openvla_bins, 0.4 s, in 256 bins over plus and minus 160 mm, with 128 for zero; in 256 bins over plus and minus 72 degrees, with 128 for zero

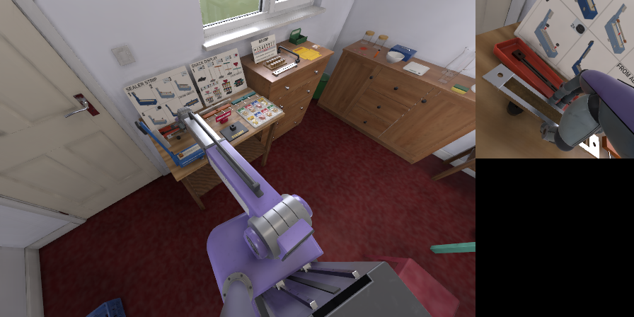R -364 -194 1057, 0 54 84, -64 -65 42, 31, tips 16 25 121, 24 71 123, 6 71 123, -8 28 65, -16 31 57. Base. Camera 831, 0 -55 -84

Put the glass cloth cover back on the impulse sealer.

128 119 114 128 128 128 43 128 132 127 128 126 128 128 126 128 128 129 128 128 128 128 128 128 128
